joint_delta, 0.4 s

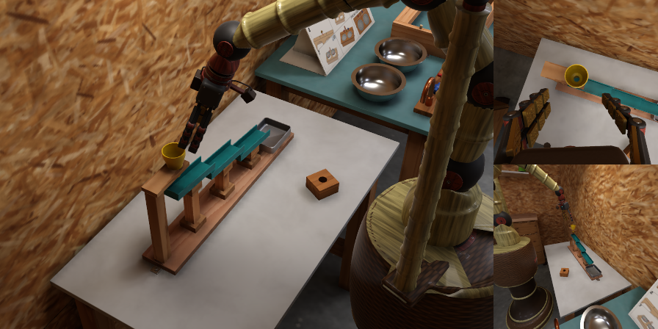R joints -28 -6 35 96 5 35 -12, 540 293 391, 28 21 -94, 60 -80 0, 92. Torso joints 265. Base. Camera -448 1014 1415, 55 -49 -68, -67 -74 0

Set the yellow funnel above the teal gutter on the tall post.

R501451497543496516503508
